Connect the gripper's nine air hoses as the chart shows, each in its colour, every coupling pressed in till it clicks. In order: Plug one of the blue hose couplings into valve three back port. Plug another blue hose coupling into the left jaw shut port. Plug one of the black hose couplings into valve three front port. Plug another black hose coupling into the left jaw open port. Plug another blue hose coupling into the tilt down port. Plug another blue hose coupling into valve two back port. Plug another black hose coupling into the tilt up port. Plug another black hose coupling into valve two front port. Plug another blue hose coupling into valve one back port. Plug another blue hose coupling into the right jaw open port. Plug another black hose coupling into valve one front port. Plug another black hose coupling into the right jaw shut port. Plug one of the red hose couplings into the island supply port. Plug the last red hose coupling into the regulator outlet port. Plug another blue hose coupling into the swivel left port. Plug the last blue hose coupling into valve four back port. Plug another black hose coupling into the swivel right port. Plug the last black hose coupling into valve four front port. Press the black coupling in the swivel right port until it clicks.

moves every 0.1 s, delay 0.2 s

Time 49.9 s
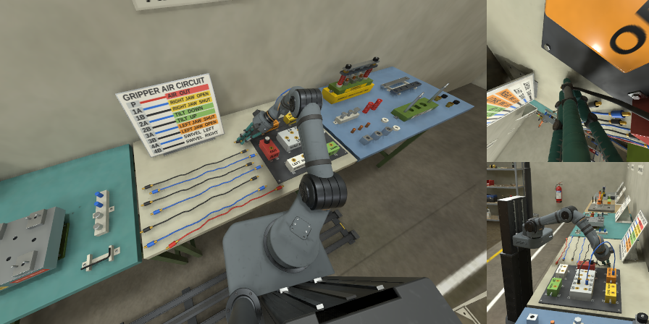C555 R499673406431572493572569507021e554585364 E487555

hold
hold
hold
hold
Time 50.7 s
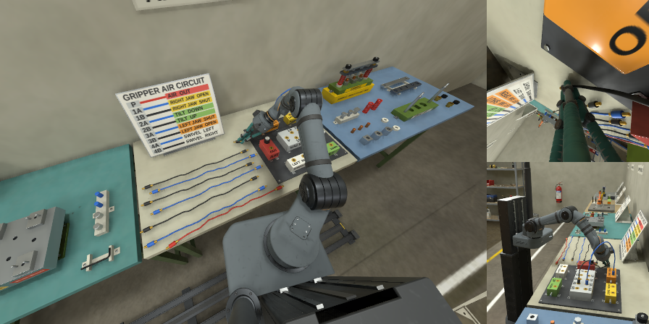C555 R499674406431572493572569507012e554585364 E487555

hold
R502495502501500497500
R505490504502499492500
R507485505504498486500
R510482507505497482500
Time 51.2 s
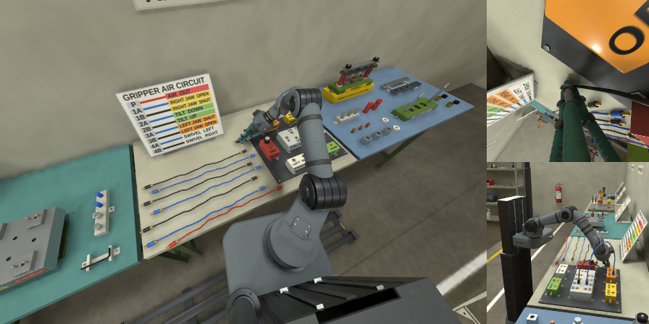C555 R499673406432573494573568507012e554584364 E487555

R512479507505497479500
R515479508506497477500
R515481509507497477500
R515483510507498478500
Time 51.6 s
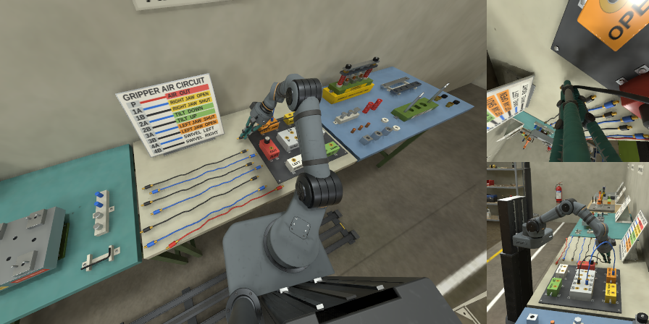C555 R504666408452588497587548514012e547573360 E487555

R515484512506497477500
R516484514506497475500
R516484517506497474500
R516483518506497474500
